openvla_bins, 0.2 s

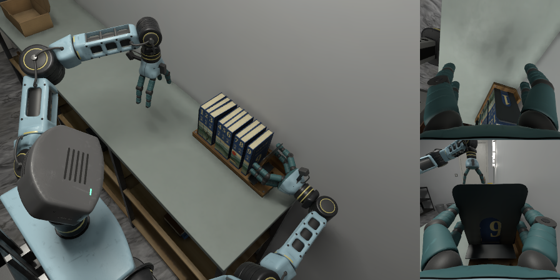R 180 62 1025, -68 -65 34, 72 -51 47, 97, tips 19 -56 131, 19 57 132, -19 57 132, -19 -56 132. L -189 -170 1100, -7 62 78, 44 -68 58, 112, tips 19 66 131, 19 -66 131, -19 -66 131, -19 66 131. Base. Camera 1748, 7 -62 -78

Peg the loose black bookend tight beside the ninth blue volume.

120 121 133 128 128 128 188 128 128 128 128 128 128 128 128 128 128 128 128 128 128 128 128 128 128 255 128 128 128 128 128 128 128 128 128 128 128 128 128 128 128
